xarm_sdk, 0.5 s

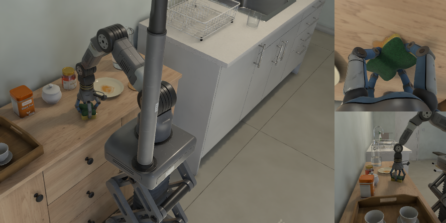R 432 -47 21, 0 0 -100, 51 86 0, 39, tips 0 -30 122, 38 0 122, 0 23 122, -38 0 122. Camera -599 887 1151, 42 -66 -62, -79 -61 10
arm.set_servo_cartesian([432.2, -46.8, 20.6, 179.9, 0.2, 149.6])
arm.set_gripper_position(264)
arm.move_thumb(0.0, -29.5, 122.2)
arm.move_index(38.2, 0.0, 122.5)
arm.move_middle(0.0, 23.0, 122.4)
arm.move_ring(-38.3, 0.0, 122.5)

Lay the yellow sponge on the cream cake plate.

arm.set_servo_cartesian([399.1, -102.9, 21.3, 180.1, 0.2, 149.6])
arm.set_gripper_position(163)
arm.move_thumb(0.0, -25.5, 120.6)
arm.move_index(28.5, 0.0, 120.7)
arm.move_middle(0.0, 13.1, 119.2)
arm.move_ring(-28.7, 0.0, 120.7)
